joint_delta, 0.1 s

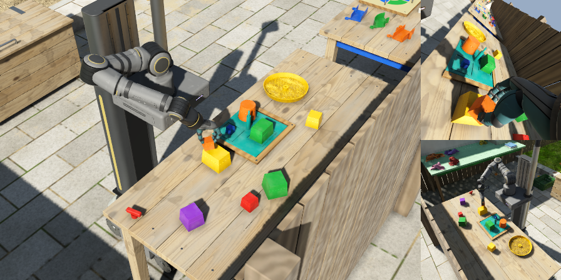R joints 104 72 83 132 -54 44 -47, 361 -57 119, 0 -1 -100, 54 84 -1, 29, tips 13 18 104, 18 59 106, 3 59 106. Torso joints 576. Base. Camera 1181 -1033 1335, -46 56 -69, 78 63 -2

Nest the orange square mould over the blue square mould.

R414507520540498509505485t501513497i500491498m500496499
